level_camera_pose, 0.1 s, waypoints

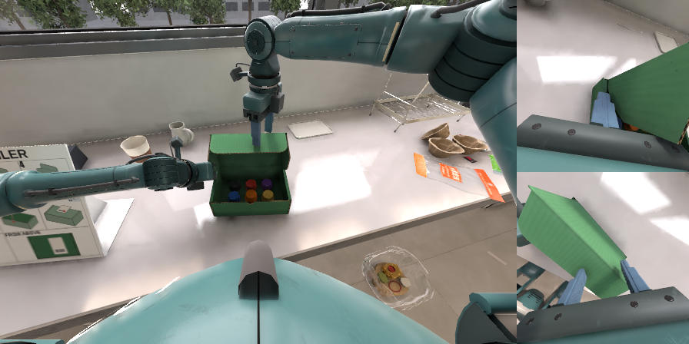R 12 264 401, 0 100 2, 46 -2 89, 62. L -150 403 388, 24 70 67, 97 -24 -9, 0. Base. Head 0 46. Camera 1324, 0 72 70, 100 0 0
R503566350500600502546498589062 L462601347524570567597476491000 B500500500 E500500

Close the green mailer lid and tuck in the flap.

R503571350500600502546498589062 L462601346524572566597476492000 E500499
